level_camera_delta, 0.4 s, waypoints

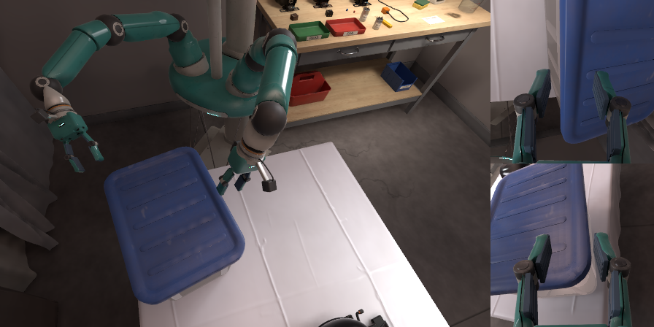R -385 601 402, 55 40 -74, -84 30 -46, 45. L -3 612 344, -33 93 -18, -81 -37 -44, 45. Camera 934, 5 82 57, 100 -6 0

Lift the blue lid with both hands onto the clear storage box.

done
